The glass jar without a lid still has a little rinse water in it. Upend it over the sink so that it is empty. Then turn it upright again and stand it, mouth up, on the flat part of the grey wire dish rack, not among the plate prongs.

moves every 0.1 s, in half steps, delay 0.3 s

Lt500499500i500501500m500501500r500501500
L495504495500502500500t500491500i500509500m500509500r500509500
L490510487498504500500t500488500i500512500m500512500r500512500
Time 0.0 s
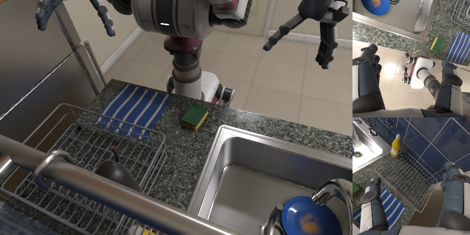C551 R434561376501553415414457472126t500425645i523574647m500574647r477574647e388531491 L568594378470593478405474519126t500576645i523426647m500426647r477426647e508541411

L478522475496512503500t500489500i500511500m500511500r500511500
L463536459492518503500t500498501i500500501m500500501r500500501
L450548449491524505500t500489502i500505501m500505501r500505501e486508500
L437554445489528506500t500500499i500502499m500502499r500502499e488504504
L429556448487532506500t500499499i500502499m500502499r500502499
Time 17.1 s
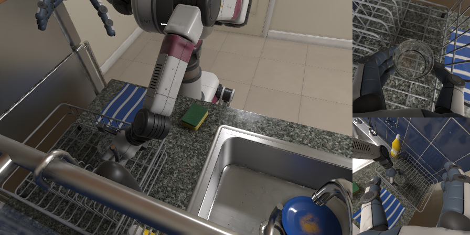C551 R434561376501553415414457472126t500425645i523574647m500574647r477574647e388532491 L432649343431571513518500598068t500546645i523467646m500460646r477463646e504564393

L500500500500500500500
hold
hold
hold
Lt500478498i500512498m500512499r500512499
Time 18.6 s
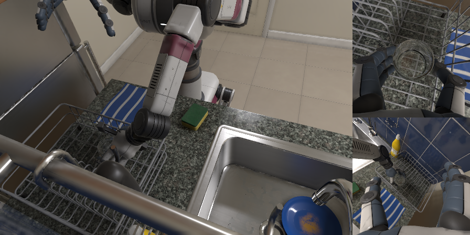C551 R434561376501553415414457472126t500425645i523574647m500574647r477574647e388532491 L432649343431571513518501598079t500551645i523460647m500455647r477457647e504564393

L502490500
L506476499
L516452496502500500500
L525430490
L534416487
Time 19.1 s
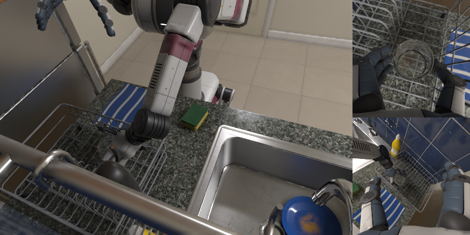C551 R434562376501553415414457472126t500425645i523574647m500574647r477574647e388532491 L432648343431571513518501598081t500551645i523452647m500452647r477452647e505563394

L544412485t500504500i500495500m500495500r500495500
L552418482t500509500i500491500m500490500r500491500e531460520
L554428482m500491500e527468516
L548442485500500500500t500506500
L541456488
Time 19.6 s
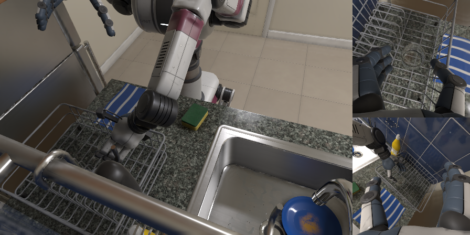C551 R434561376501553415414457472126t500425645i523574647m500574647r477574647e388532491 L440630340431571513518500598082t500551645i523451647m500451647r477451647e510554397

L529472492
L517484493
L508494497
hold
hold
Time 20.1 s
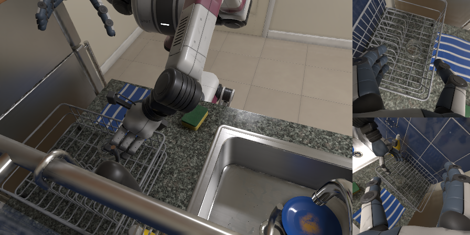C551 R434561376501553415414457472126t500425645i523574647m500574647r477574647e388531491 L451616337431571513518500598098t500558645i523443647m500443647r477443647e517547400

hold
hold
hold
hold
hold
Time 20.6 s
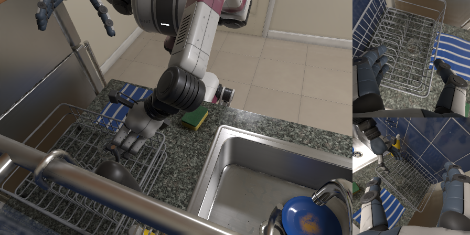C551 R434561376501553415414457472126t500425645i523574647m500574647r477574647e388531491 L452615336431571513518500598098t500559645i523443647m500443647r477443647e517547399

hold
hold
hold
hold
hold
